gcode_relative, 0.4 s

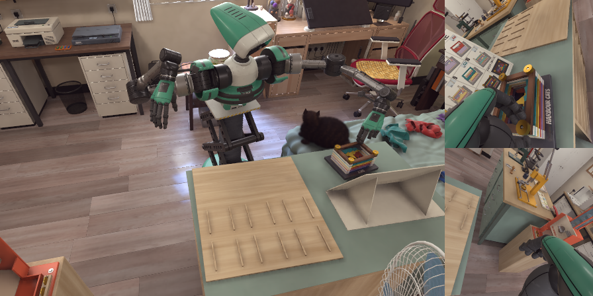R 327 -449 309, 0 0 -100, 76 -65 0, 96, tips 15 -12 123, 21 106 124, 4 106 125, -13 107 122, -28 104 102. L 581 378 103, -1 1 -100, -44 90 1, 24, tips 15 -26 124, 23 -66 126, 6 -66 125, -10 -43 56, -22 -42 51. Base. Camera 1212 -638 925, -68 32 -66, 42 91 0

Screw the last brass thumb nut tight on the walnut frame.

T2 G91 G1 X-1.0 Y-0.2 Z-0.2 A-0.1 B0.1 C40.6 S29.1
T2 M100 (thumb) 0.0 0.9 -0.1
T2 M100 (index) 0.0 -2.1 0.0
T2 M100 (middle) 0.0 -1.1 -0.5
T2 M100 (ring) 0.7 2.8 4.9
T2 M100 (little) -0.5 0.6 3.4
